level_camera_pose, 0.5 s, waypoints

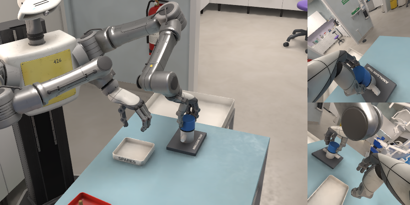R -82 743 1141, 10 99 -3, 92 -10 -37, 59, tips 12 13 134, 25 88 136, 7 89 135, -11 89 131. L 111 806 1249, 0 100 0, -69 0 -73, 51, tips 13 -17 134, 26 -84 135, 6 -85 135, -11 -80 132. Base. Camera 911, -1 50 87, 100 2 0
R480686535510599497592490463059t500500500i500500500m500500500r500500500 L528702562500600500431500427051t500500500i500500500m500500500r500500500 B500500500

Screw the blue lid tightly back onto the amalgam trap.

L528702562500600500400500507036t505453484i497528493m500518496r500503500
